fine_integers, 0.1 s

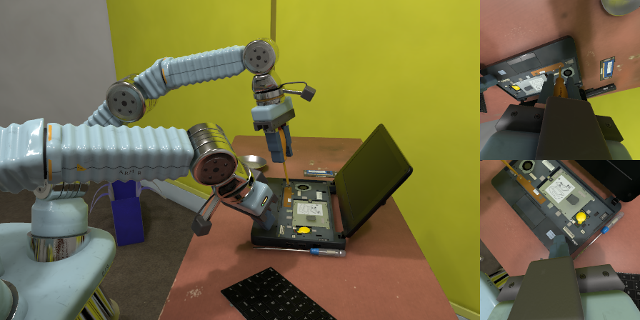R 637 -53 40, 36 50 -79, 81 -58 1, 0. L 661 135 103, 22 -2 -98, 51 86 10, 25. Camera 666 -682 415, -11 92 -37, 99 12 -1
63659,-5327,4007,-24143,-12476,-8410,0,66087,13526,10349,7861,28141,607,2497

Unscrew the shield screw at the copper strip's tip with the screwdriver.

63663,-5279,3747,-24140,-12490,-8361,24,66139,13556,10784,10827,27156,832,0
